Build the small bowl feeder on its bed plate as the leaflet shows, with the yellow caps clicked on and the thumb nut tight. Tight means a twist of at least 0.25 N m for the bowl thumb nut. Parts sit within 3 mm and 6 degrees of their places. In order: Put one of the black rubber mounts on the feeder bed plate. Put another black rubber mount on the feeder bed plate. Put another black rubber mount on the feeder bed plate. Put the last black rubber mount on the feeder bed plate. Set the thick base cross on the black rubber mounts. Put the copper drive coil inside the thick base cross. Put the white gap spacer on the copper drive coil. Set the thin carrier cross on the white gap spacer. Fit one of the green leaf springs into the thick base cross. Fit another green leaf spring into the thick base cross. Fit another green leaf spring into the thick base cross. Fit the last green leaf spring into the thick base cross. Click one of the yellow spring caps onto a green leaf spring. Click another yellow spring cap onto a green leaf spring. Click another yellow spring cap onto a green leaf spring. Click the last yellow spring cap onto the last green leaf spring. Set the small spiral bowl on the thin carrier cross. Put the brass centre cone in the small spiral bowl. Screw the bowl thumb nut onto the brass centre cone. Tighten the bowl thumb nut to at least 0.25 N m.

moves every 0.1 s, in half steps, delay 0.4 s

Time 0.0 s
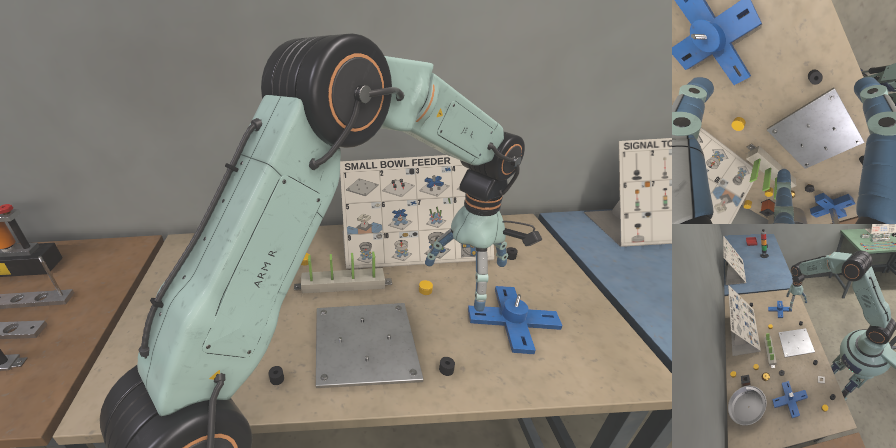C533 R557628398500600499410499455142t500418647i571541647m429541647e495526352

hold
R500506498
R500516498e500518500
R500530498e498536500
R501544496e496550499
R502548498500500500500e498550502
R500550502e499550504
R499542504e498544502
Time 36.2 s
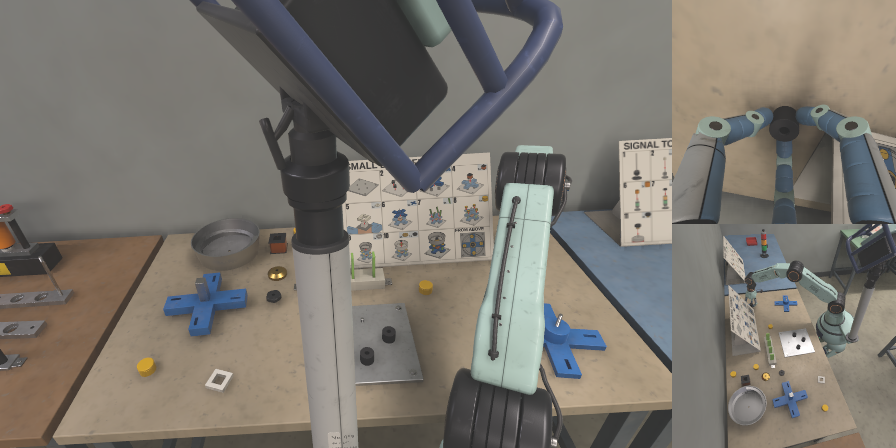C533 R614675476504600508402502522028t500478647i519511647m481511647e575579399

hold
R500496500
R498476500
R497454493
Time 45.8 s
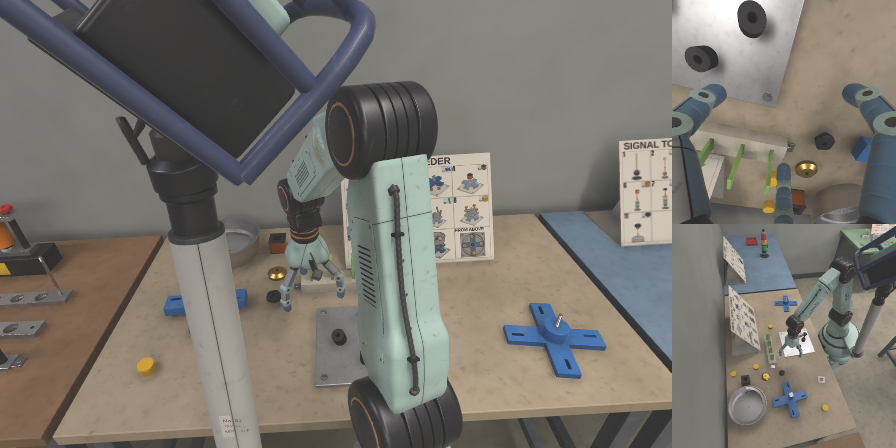C533 R475655421500600501402499521124t500430647i561535647m440534647e510539359

B505524500
B504519500
B503514500
B502508500
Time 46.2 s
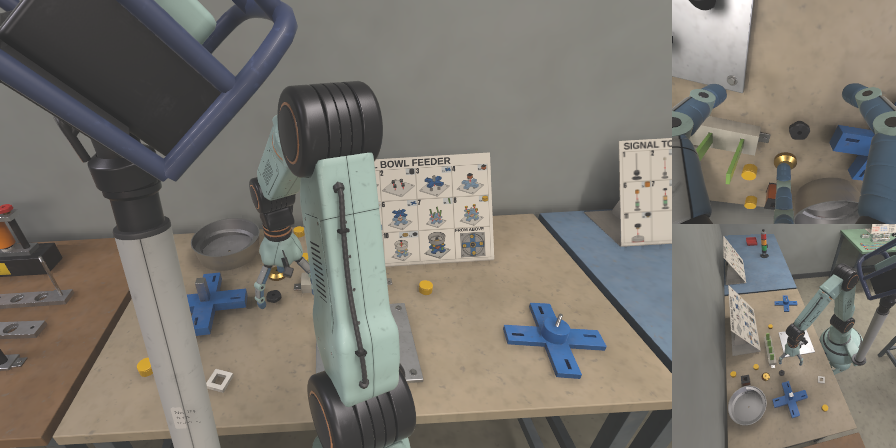C533 R461655424500600501402499521124t500430647i561535647m440534647e495539362

hold
hold
hold
hold
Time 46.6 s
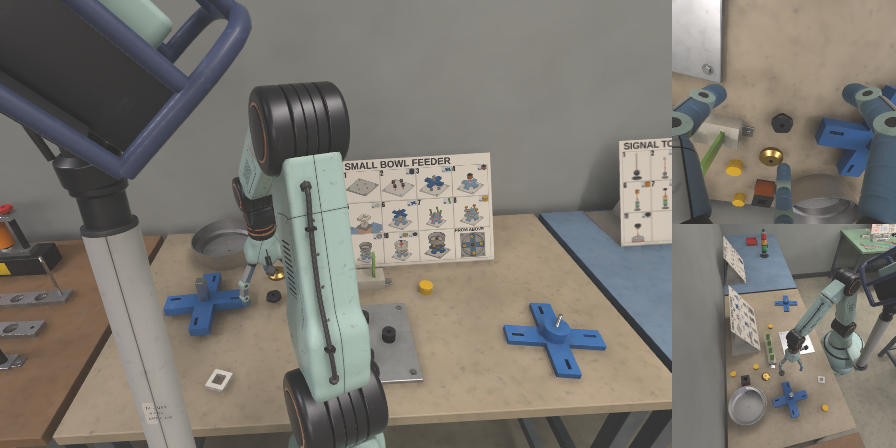C533 R453655425500600501402500521124t500430647i561535647m440534647e486539363

hold
R485496506500488500500
R466494510500474500500
R444490517500458500500
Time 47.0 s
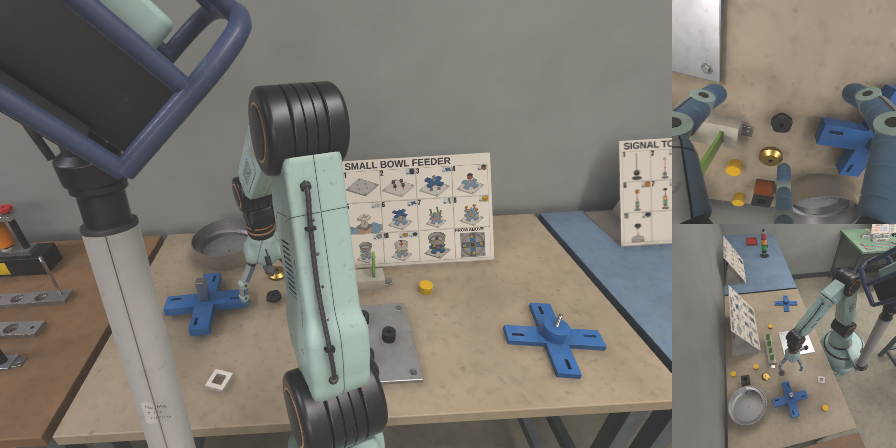C533 R453655425500600501402499521124t500430647i561535647m440534647e486539363

R429486522500446498500
R419484525500438498500
R412484526500434500500
R412484528500434500500
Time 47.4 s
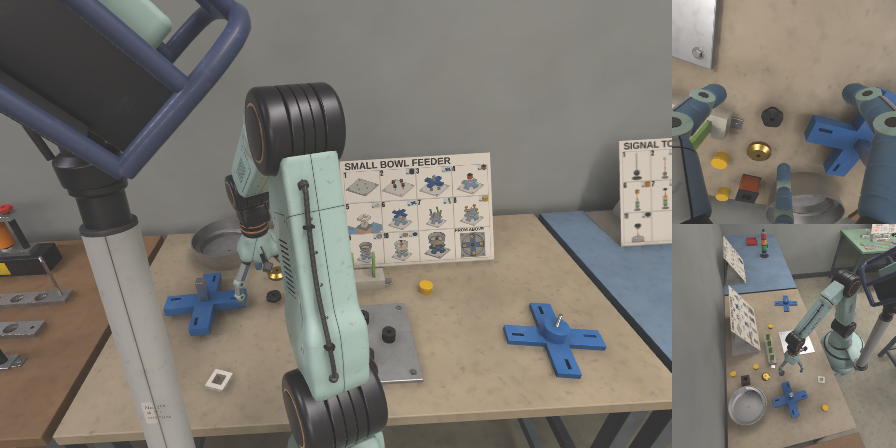C533 R448654427500600501400500508124t500430647i561535647m440534647e484540365

R414484528500434500500
R421486525500438502500
R430490520500446502500
R451500514500462500500
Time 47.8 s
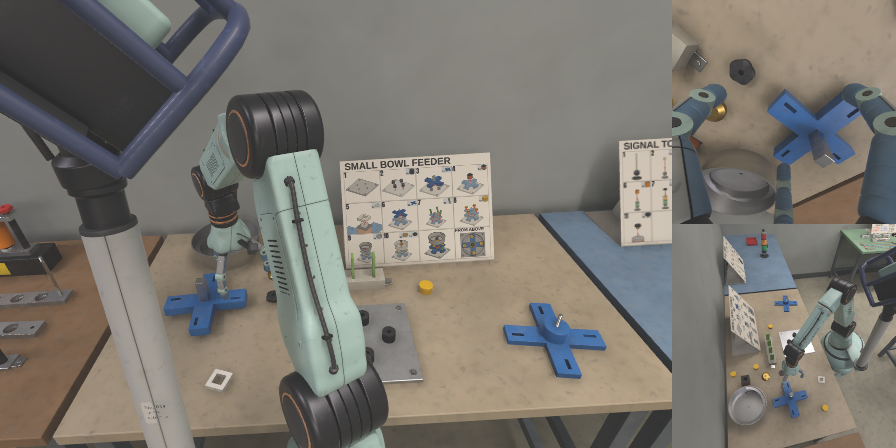C533 R430650432501600501408501462124t500430647i561535647m440534647e477543371

R472512509500478500500
R487510504
hold
R500500500
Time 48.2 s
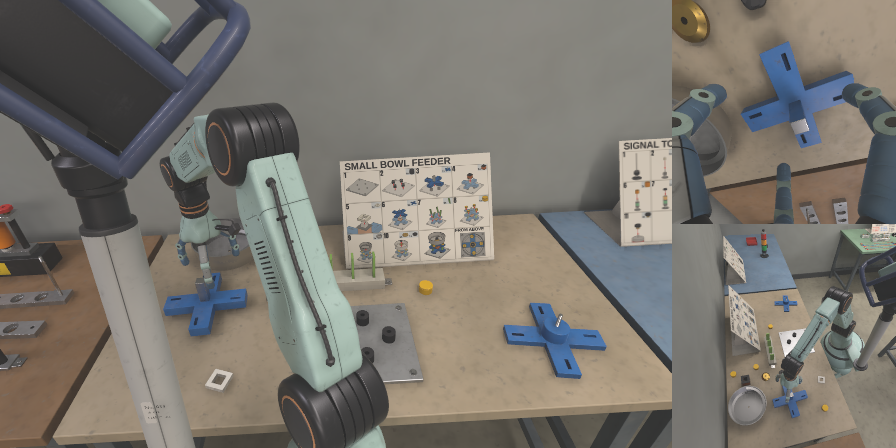C533 R414648437501600500432500426124t500430647i561535647m440534647e468549378

hold
R500504500
R502518500500498502500
R502536500
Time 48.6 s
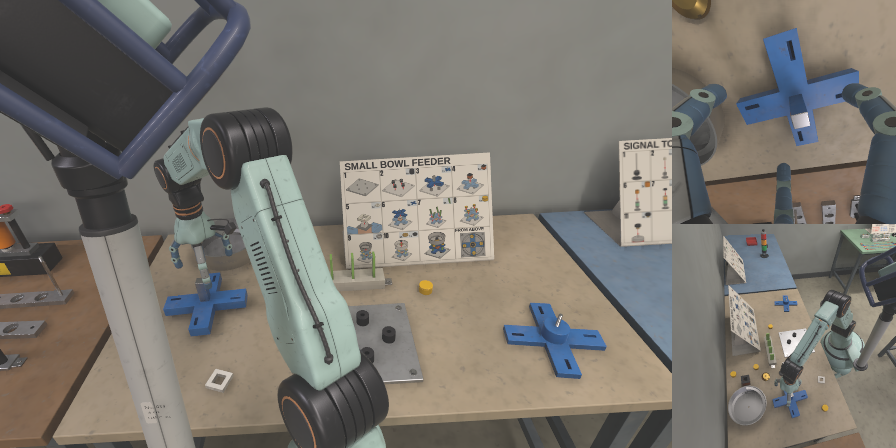C533 R411649438501600500437500422124t500430647i561535647m440534647e465551380

R502546500
R500548500
R500548500
R500550500
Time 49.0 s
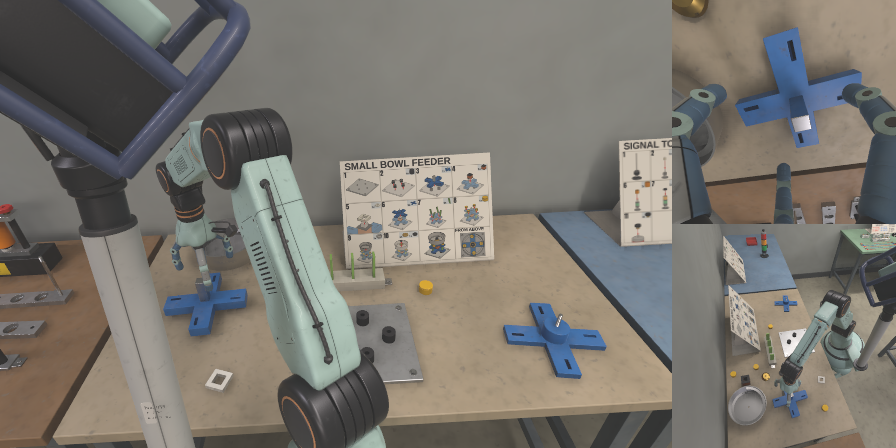C533 R412652438500600500438500422124t500430647i561535647m440534647e465551380

R500550500
R500548500
R500544500
R500534502502500500500
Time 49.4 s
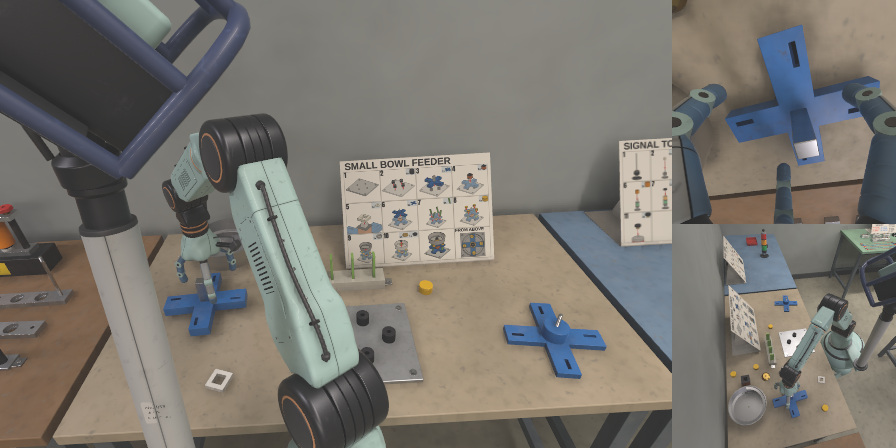C533 R412663438500600499438499422124t500430647i561535647m440534647e463554384

R500520500
R500506500
hold
hold
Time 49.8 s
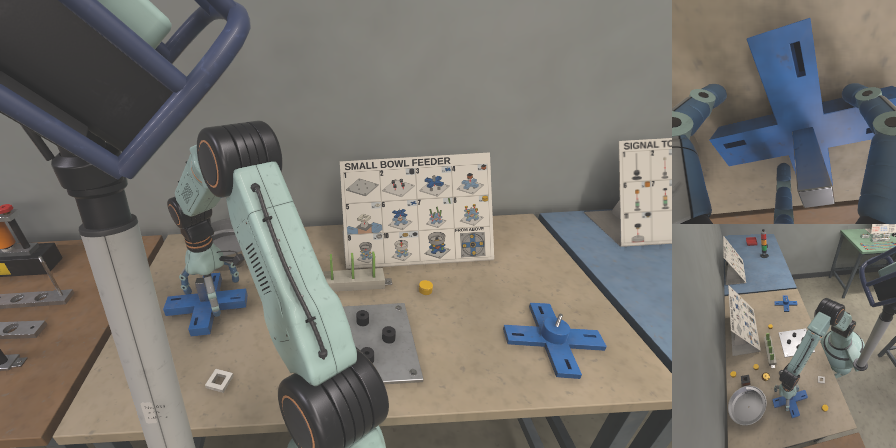C533 R412673438500600500438499422124t500430647i561535647m440534647e460558387

Rt500510500i490494500m510495500
hold
Rt500508500i490494500m510495500
Rt500505500i490494500m510494500
Rt500504500i490494500m510494500
Rt500506500i490494500m510494500
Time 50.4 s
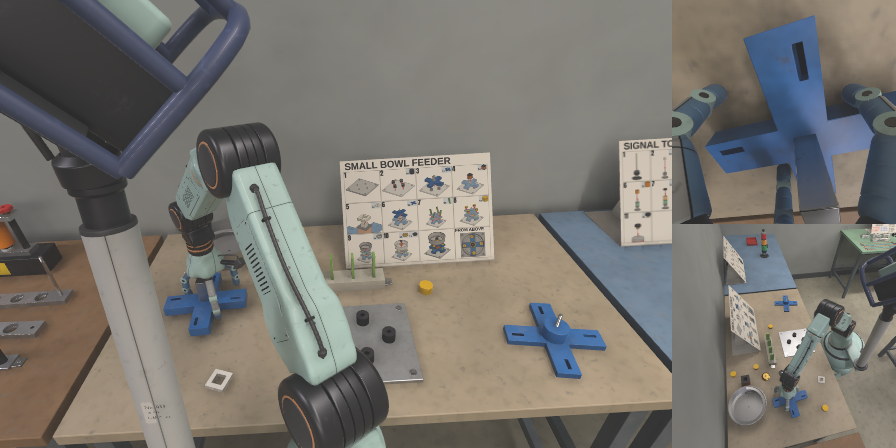C533 R412674438500600500438500422118t500433647i559534647m442533647e459559388

Rt500508500i489494500m510494500
Rt500509500i500501500m502499500
Rt500508500m499501500
Rt500511500
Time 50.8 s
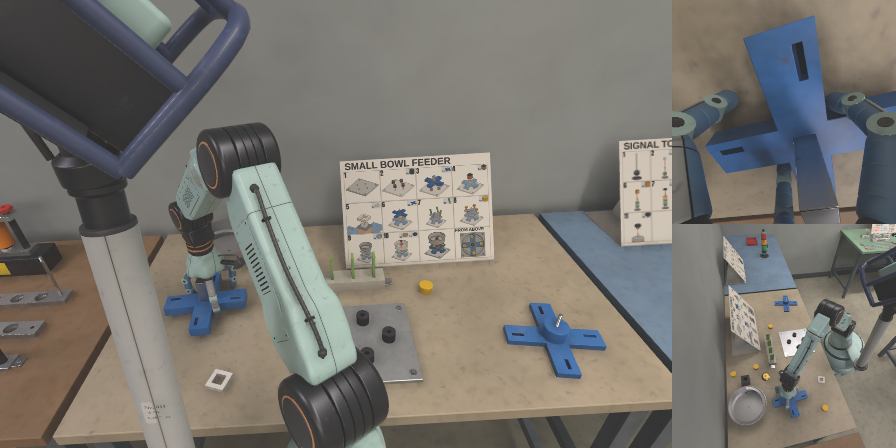C533 R412674438500600500438500422091t500442647i545526647m455526647e459559388

Rt500512500
Rt500512500
Rt500513500
Rt500513500
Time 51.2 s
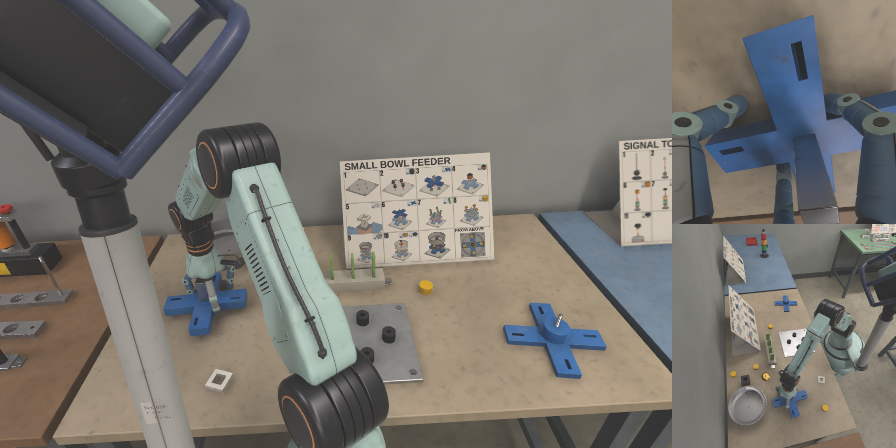C533 R411674438499600500438500422081t500452647i544524647m458524647e459559388

Rt500513500
Rt500513500
Rt500504498i491495499m509495499
Rt500510493i478488495m522487495
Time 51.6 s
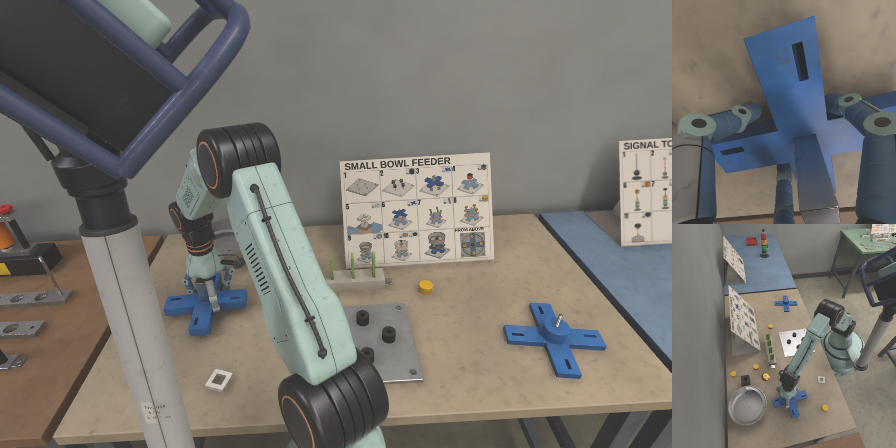C533 R412674438500600500438500422072t500468647i544525647m457525647e459559388

Rt500518487i465481489m534480488
Rt500519488i463480487m536479486
Ri465481487m536480486
hold
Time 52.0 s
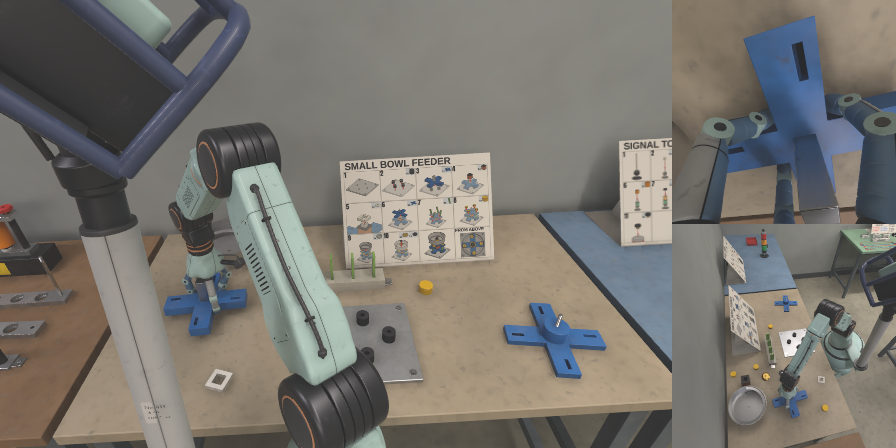C533 R412674438500600500438500422061t500482647i543525647m458524647e459559388

Rt500517490
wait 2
R502476502
R508452499
R530430493
R556418481
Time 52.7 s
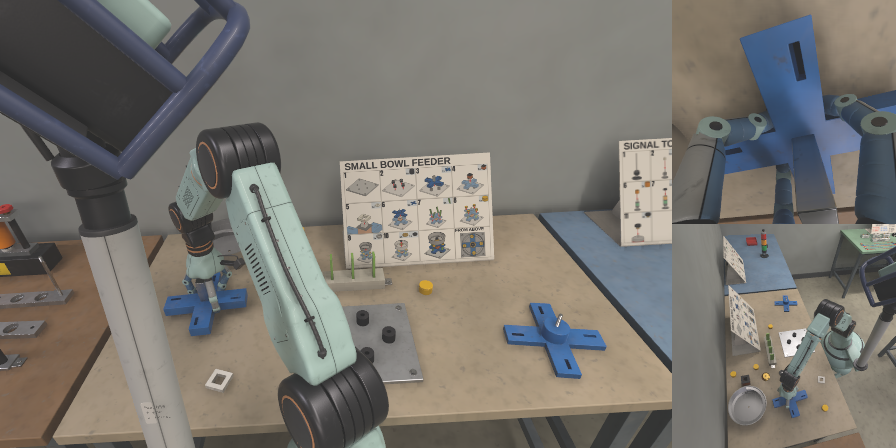C533 R411674438499600500438500422056t500483644i541522646m460522646e459559388

R581442475498502502500
R596474470
R603492469
R603492469496502499500
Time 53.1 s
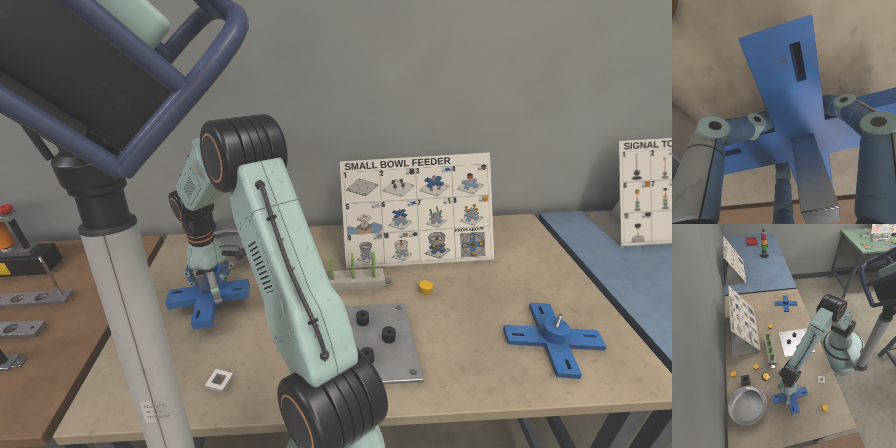C533 R416665437500600501438501422056t500483644i541521646m460522647e463554384

R603492469
R603494469498502502500
R605494467498502502500t500517491i465483487m535481486
R605492467496502499500
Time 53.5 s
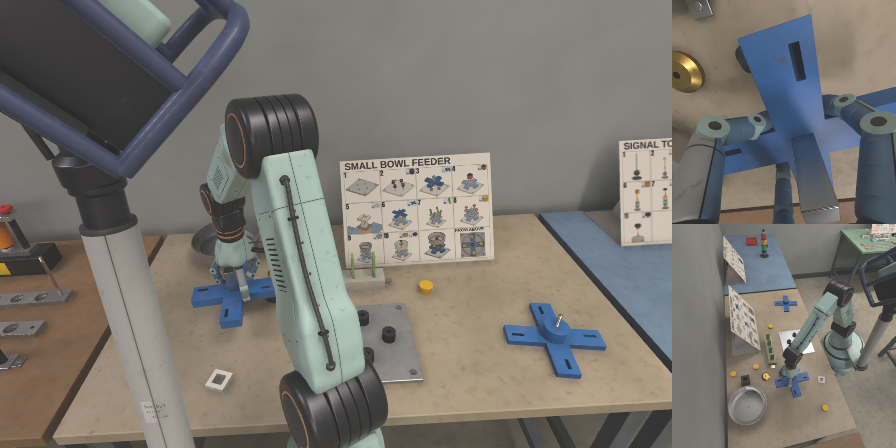C533 R437661431499600500437500422056t500482644i541521646m460522647e475545375

R605492469496502499500
R605494469
R605494467498502500500
R603492469498504500500
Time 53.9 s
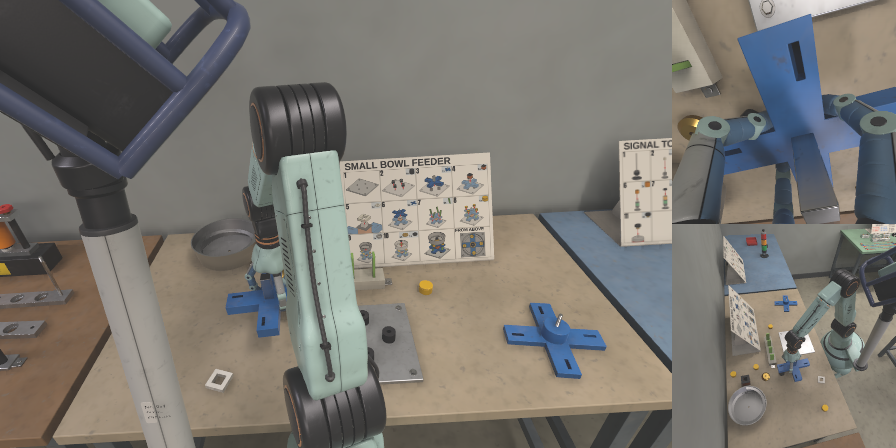C533 R459661423498600499436498424056t500482644i541521646m460521647e485540366

R603492469
R605494469496502497500
R600494470
R592494473496502499500t500516492
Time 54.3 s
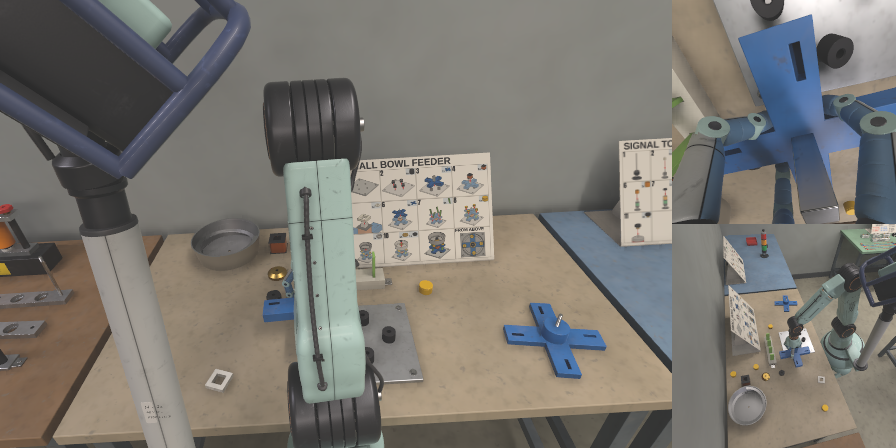C533 R481661416498600498434497425056t500482644i540521646m460521647e490537357

R568500479
R543508487
R517504495
hold
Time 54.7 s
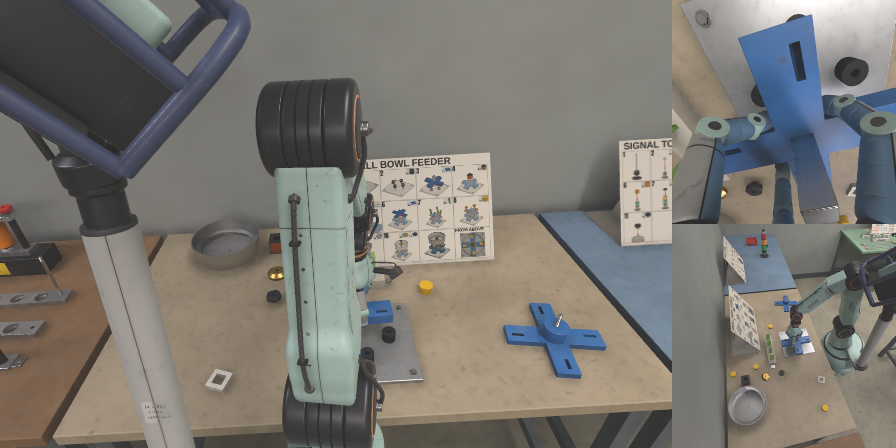C533 R503661409498600497433497426056t500482644i540521646m460521647e491536352

hold
R496500497497500504500
R495504493497500506500
R497502493
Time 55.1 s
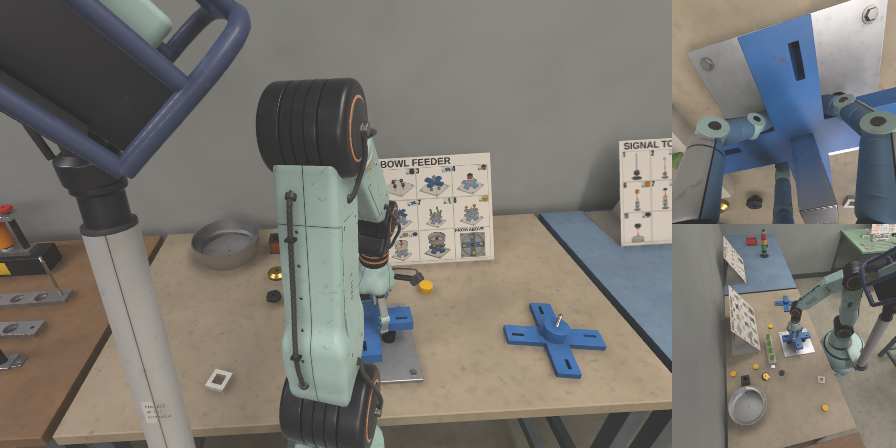C533 R511663407498600497433496426056t500482644i540521646m460521647e492536353

hold
R500500500
R500506500
R500510500
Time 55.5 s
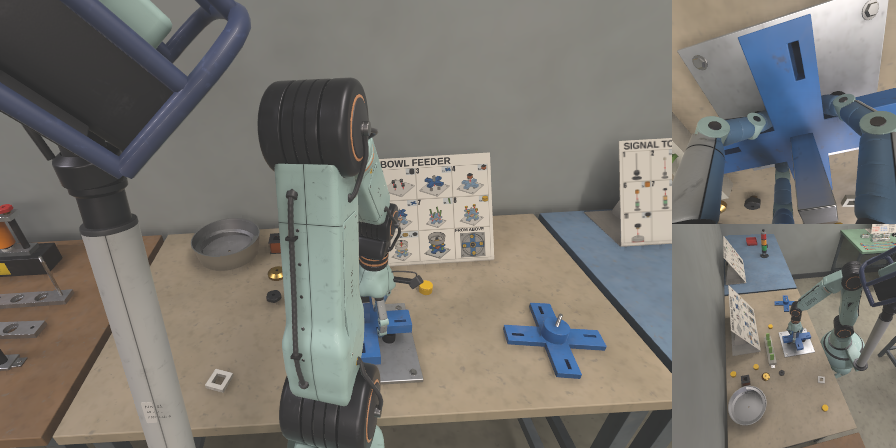C533 R510664406496600496433495426056t500482644i540521646m460521647e492536354

R500508500
R500504500t500515493i466482487m535481485
hold
R500496500500502502500
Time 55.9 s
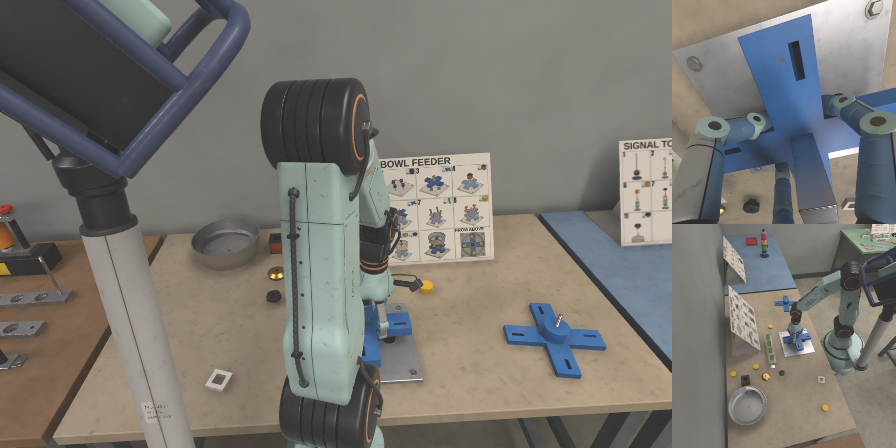C533 R510666406496600496433495426056t500482644i540521646m460521647e493536356

hold
hold
R500504500t500512495i474487492m527485491
Rt500504498i491495498m510495498
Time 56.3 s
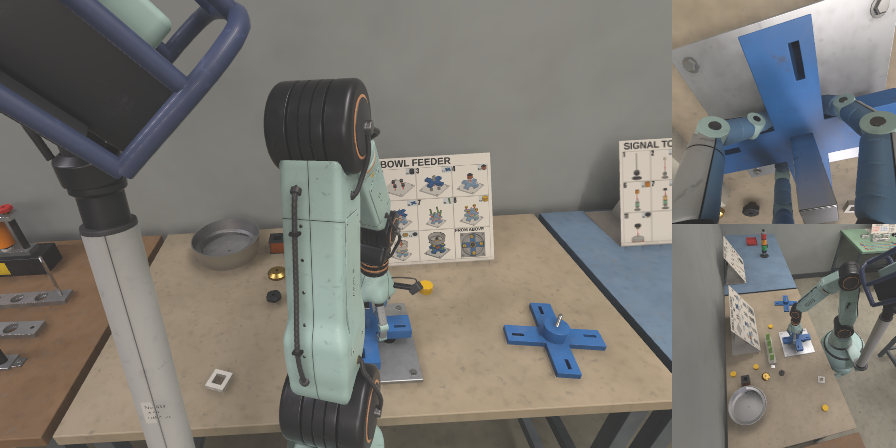C533 R510668406496600496433495426056t500482644i540521646m460520646e493537357

R500502500t500499500i501500500m499500500
Rt500497500i503501500m497501500
Rt500495500i504502500m496502500
Rt500469501i513510500m487509500
Rt500455501i524518499m477516499
Rt500462501i524516500m477515500
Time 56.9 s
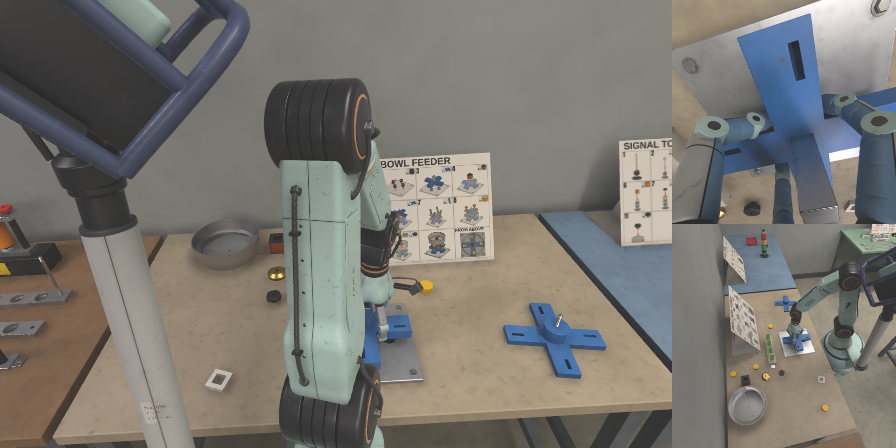C533 R510668406496600496432494427059t500481644i542521646m459521646e493537357

Rt500478500i512508500m488508500
Rt500492500i499500500m500501500
Ri493496500m507497500
Ri493497500
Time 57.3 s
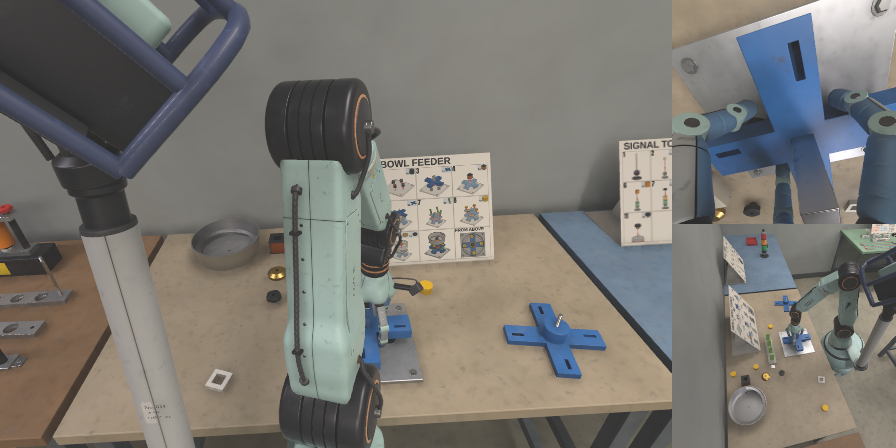C533 R510668406495600496432494427100t500452647i555531647m446530647e493537358

hold
R500498500
R500494500
R500476500
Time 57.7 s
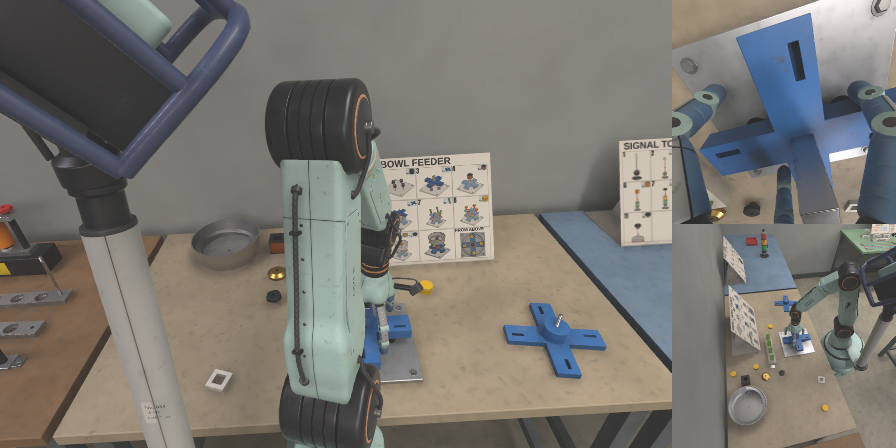C533 R510668406495600496432494427128t500430647i564537647m437537647e493537358

R502456500
R504434503
R503418505
R498410510500506500500
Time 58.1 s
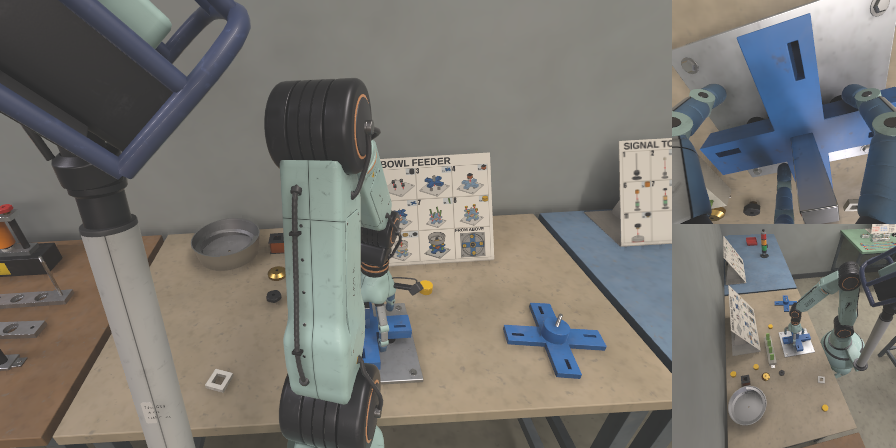C533 R510667406495600496432494427123t500430647i560535647m440535647e493537357

R491414517498514498500
R474444536498536498500
R458478556498556500500
R452496567498566500500
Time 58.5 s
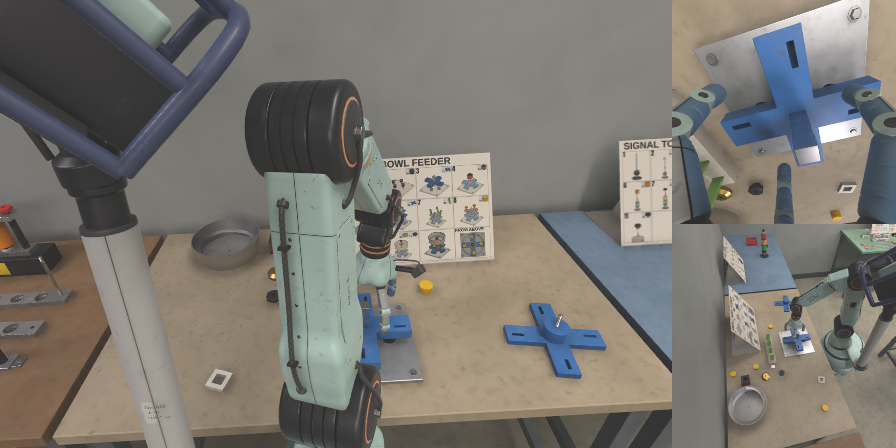C533 R510654406495600496432494427123t500430647i560535647m440535647e490535347

R450500567498568500500
R448500564498568500500
R450500565498566498500
R450502565500566498500
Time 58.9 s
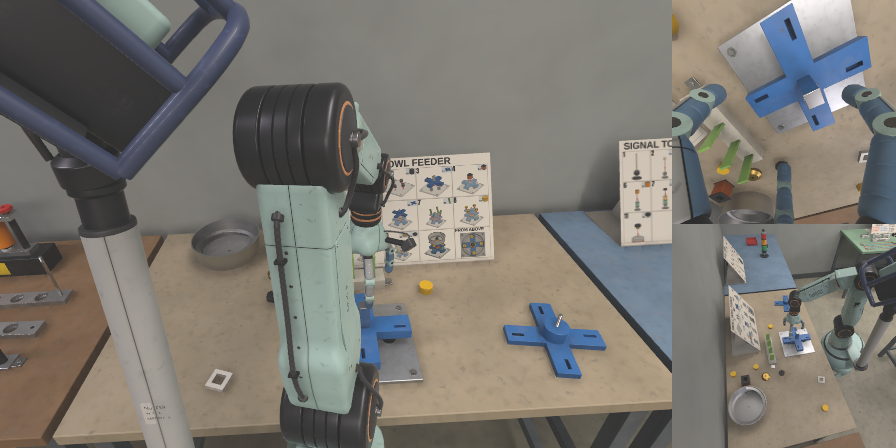C533 R505641414496600497416495447123t500430647i560536647m440535647e489534343

R448502564500568500500
R450500565500568500500
R450500565500568500500
R450500565500568500500
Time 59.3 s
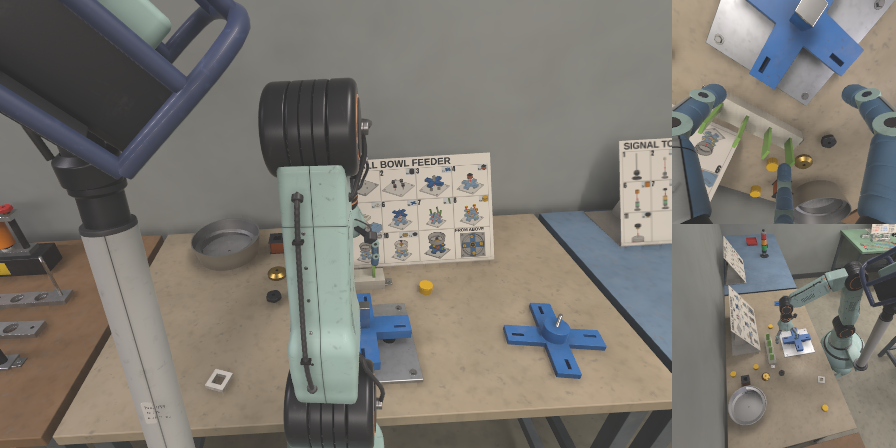C533 R495641428497600497400497494123t500430647i560536647m440535647e491536354

R450500565500568500500
R450500565500568500500
R450500565500568498500
R450500565500568498500
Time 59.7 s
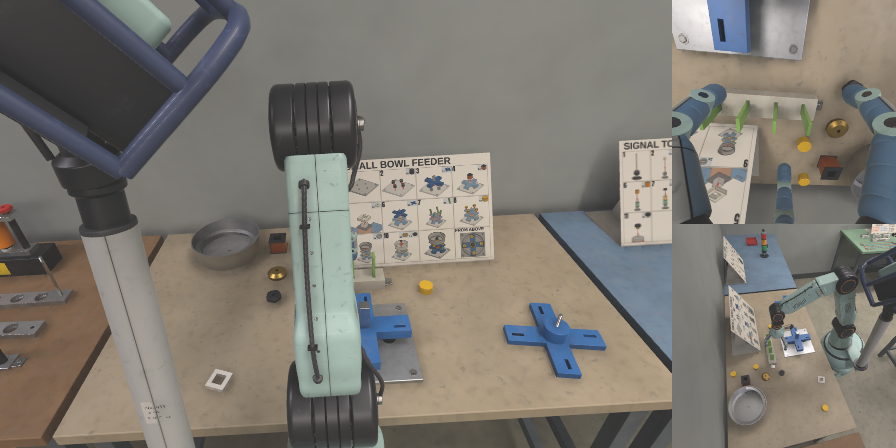C533 R484641443498600497410499544123t500430647i560536647m440535647e490540367

R451500563502568500500
R450500565502568500500
R450500565500566500500
R450500565500566500500
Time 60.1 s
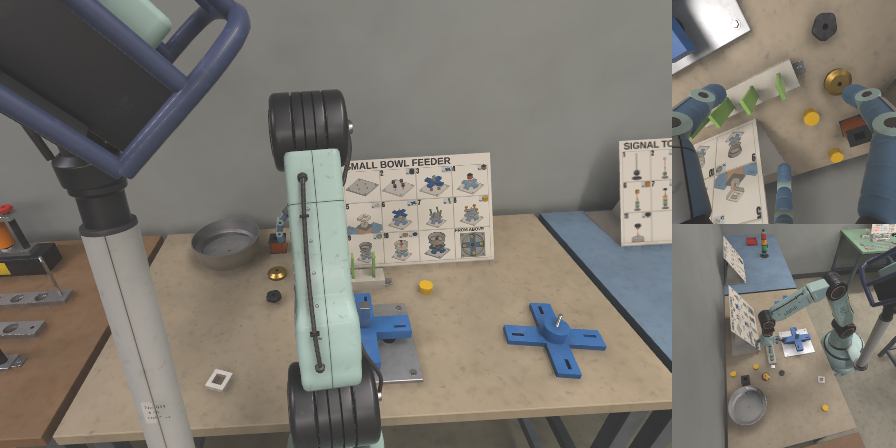C533 R473641457499600498443501583123t500430647i560536647m440535647e487546379

R451500563502568500500
R451500563502568500500
R453506563502566500500
R453526561502564500500
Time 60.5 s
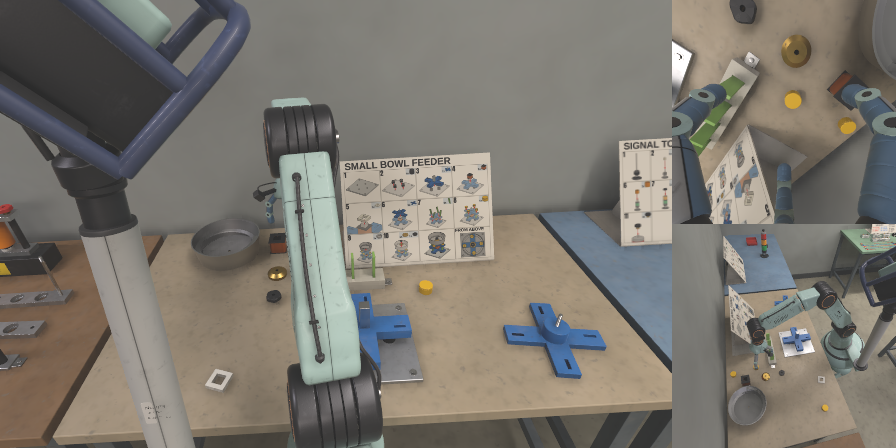C533 R462641471499600498491502600123t500430647i560536647m440535647e482554391

R458550556500556500500
R471570540500540500500
R482580523502524500500
R492568509
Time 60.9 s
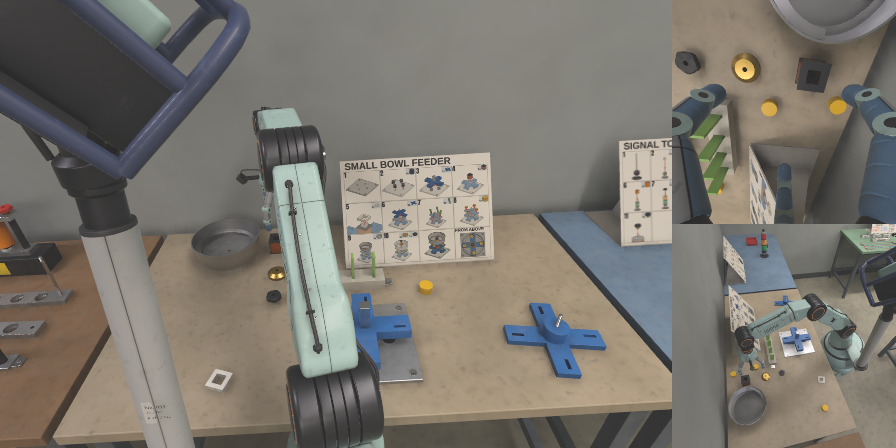C533 R452641485499600499541501591123t500430647i560536647m440535647e476567403

R497552504502504500500
R500528502
R502508500
hold
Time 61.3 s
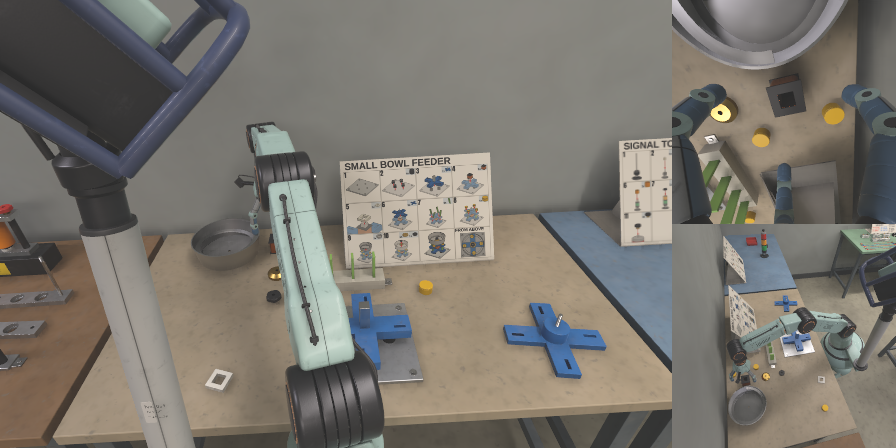C533 R445655494500600499567501574123t500430647i560536647m440535647e471581412

hold
R500516498500498500500t500504500i496497500m505497500
R500532498t500510500i491494500m510494500
R500540498500498500500t500510500i491494500m510494500
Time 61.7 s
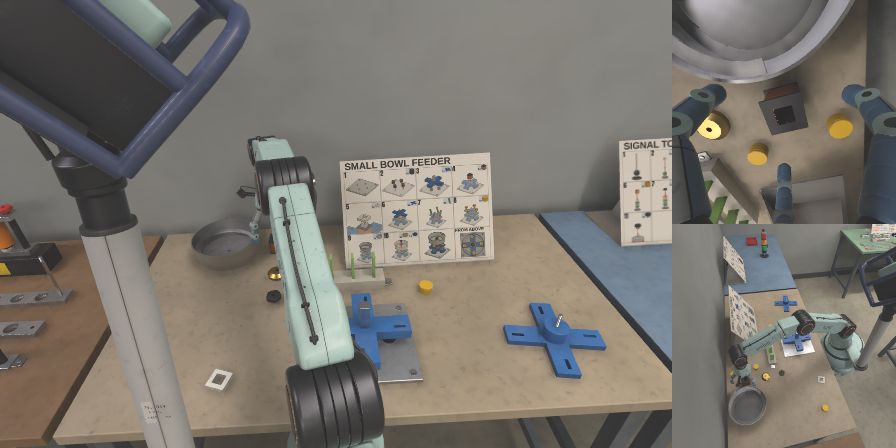C533 R445662495500600500569500573123t500430647i560536647m440535647e470583413

R500540500t500508500i490494500m510494500
R500536500t500505500i490494500m510494500
R500530500t500505500i490494500m509495500
R500516500t500506500i496498500m504497500
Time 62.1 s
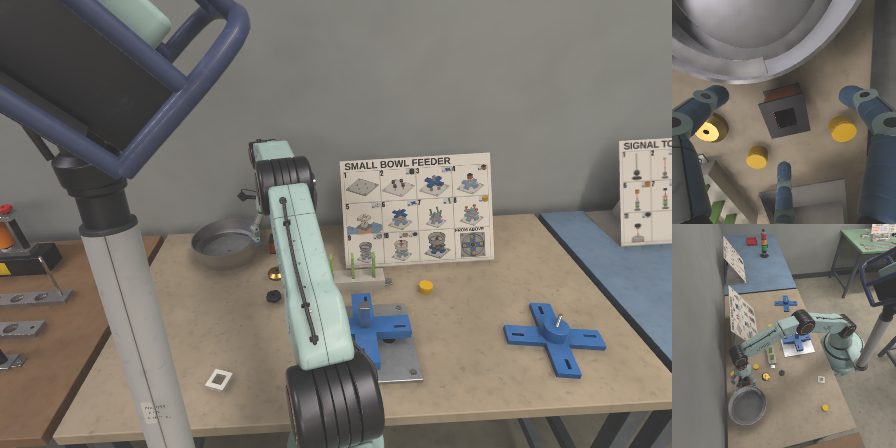C533 R445666494500600500568500573114t500435647i556533647m444533647e471583413

Rt500508500i497498500m503498500
R500500500t500497500
Rt500507500i486492498m514492498
Rt500504500i496498500m504497500
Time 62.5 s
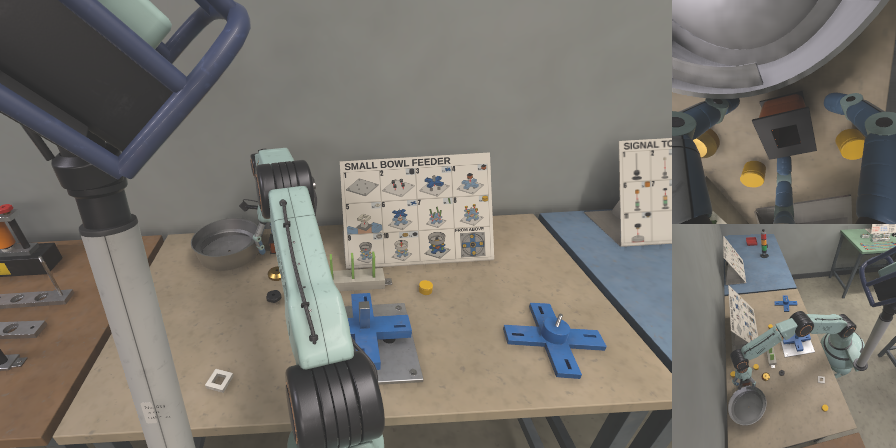C533 R445673494500600500568500574089t500444647i544525647m457525647e470586414

Ri496498500m504498500
Rt500505500i496498501m503498501
Rt500505500i496498500
Rt500505500i496497500m504498500
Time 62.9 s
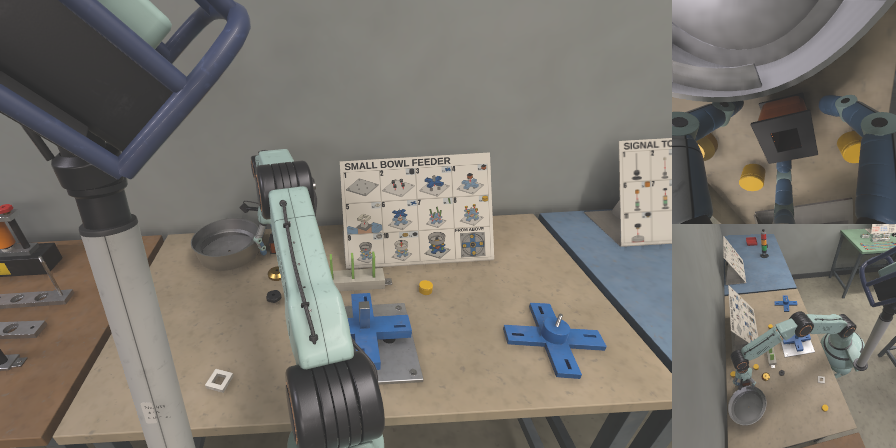C533 R445674494500600500568500574078t500448647i539522647m462522646e470586415

Rt500505500i495497500m505497500
Rt500505500m505497500
Rt500505500i499500500m505497500
Rt500503499i496498499m503498499
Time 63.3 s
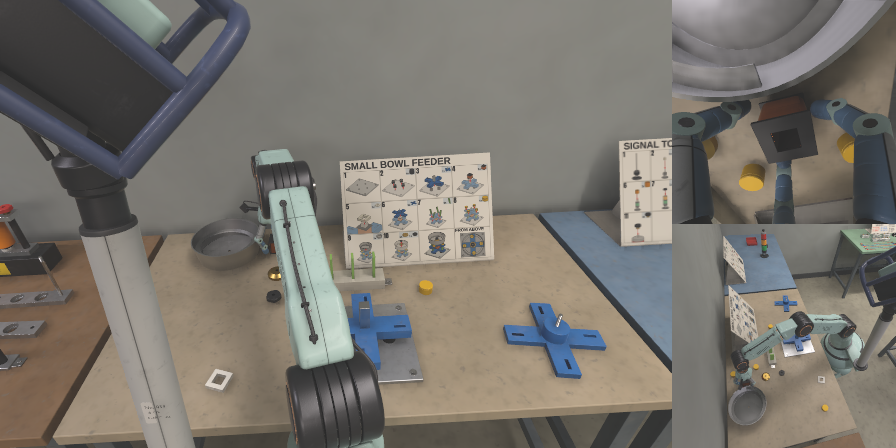C533 R445674494500600500568500574063t500456647i533519647m468519647e470586415

Rt500508498i489494496m510494496
Rt500512497i483490494m515491494
Rt500513497i483490494m516491494
hold
hold
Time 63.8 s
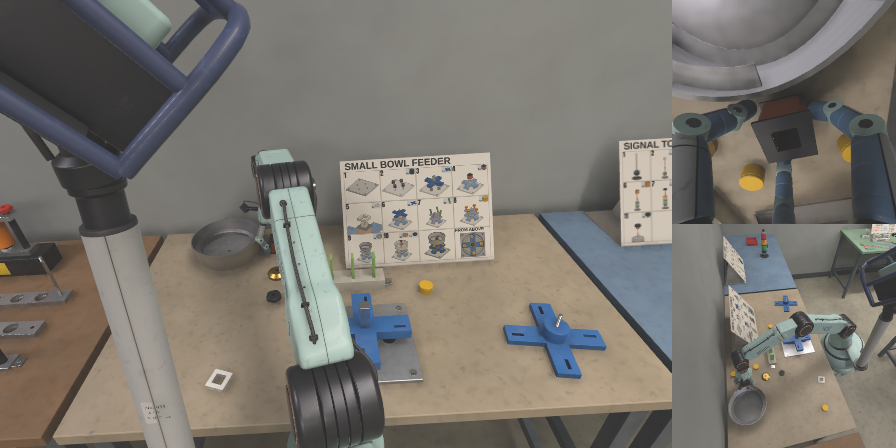C533 R445674494500600500568500574054t500461647i530517647m472516647e470586415

R500476500
R500450500
R500420498
R501402496
R508392487
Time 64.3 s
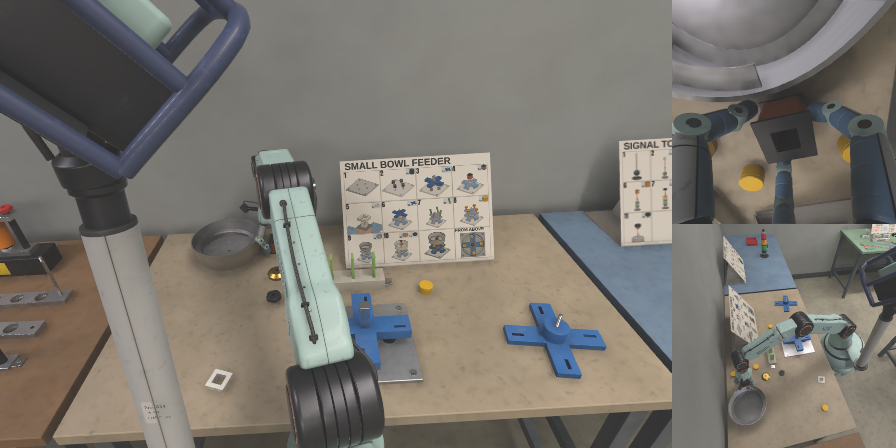C533 R445674494500600500568500574053t500462647i529517646m472516646e470586415

R519400473
R533416451
R546436431
R555462418498500498500
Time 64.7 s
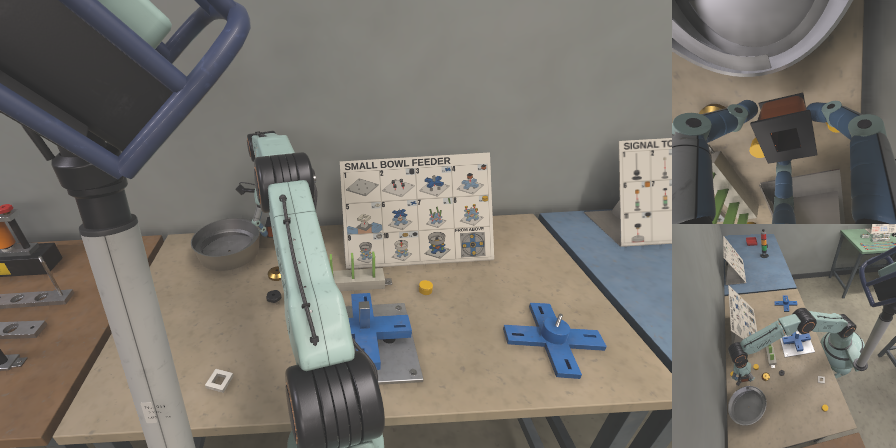C533 R445656494500600500568500574053t500462647i529517646m472516646e471581412

R558484412
R560496411
R560498409
R561498407i485489494m516492494
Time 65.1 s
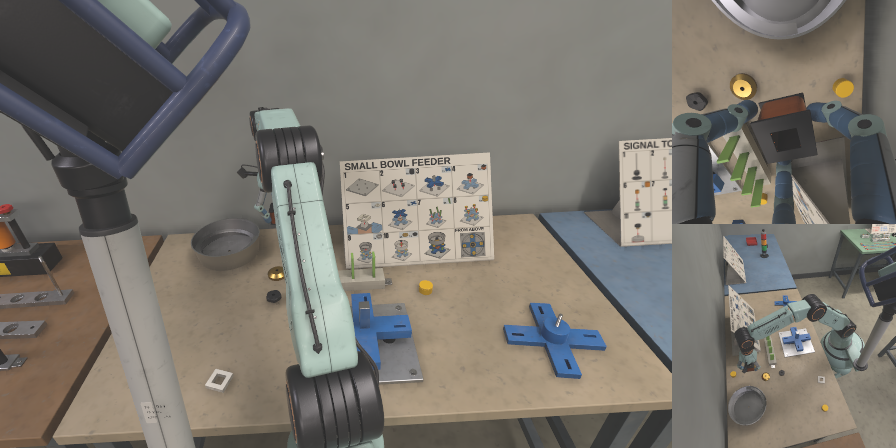C533 R453640482500600501568500574052t500462647i529517646m472516646e476565401

R560498409
R560498411
R560496409
R560496409
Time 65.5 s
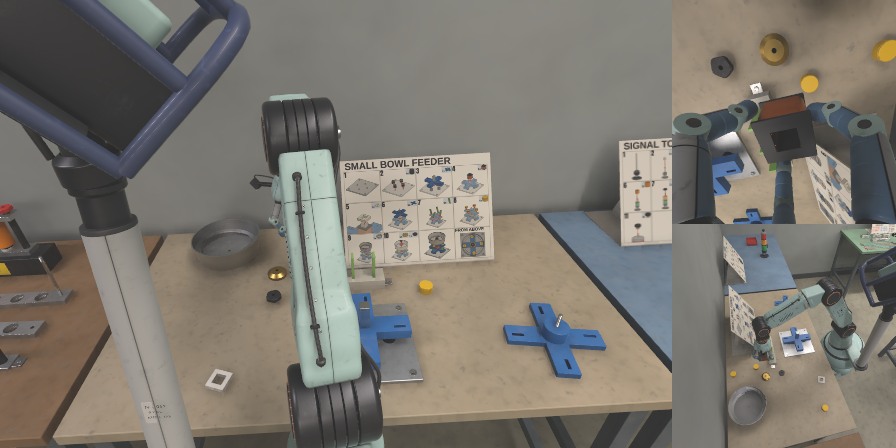C533 R466639462500600501568500574052t500462647i529517646m472516646e483549384

R560498409
R560498411
R562498411
R560498411496500497500
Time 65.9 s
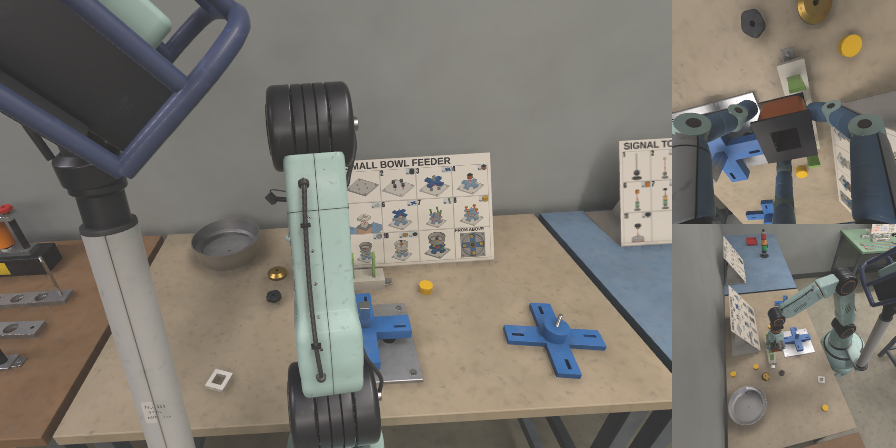C533 R479639442500600500568500574052t500462647i529517646m473516646e489540366

R560498411
R559498415
R554498422
R538504444
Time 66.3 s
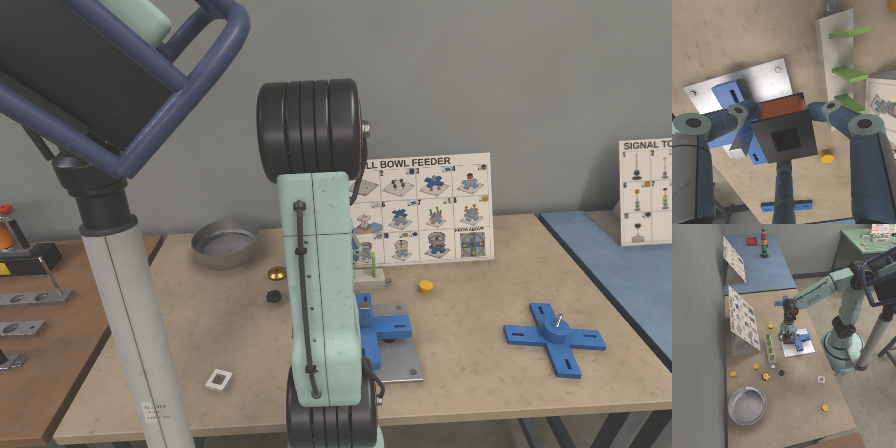C533 R492639422500600500568500574052t500462647i529517646m473516646e491535348

R524510466
R511508486
R503502496
hold
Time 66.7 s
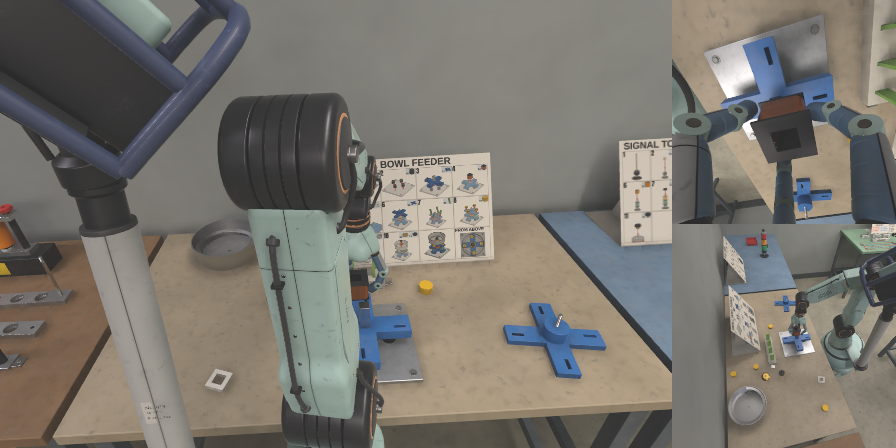C533 R503640404500600500567500574052t500462647i529517646m473516646e488534332

hold
R504504503
R508508501502498502500
R506506501
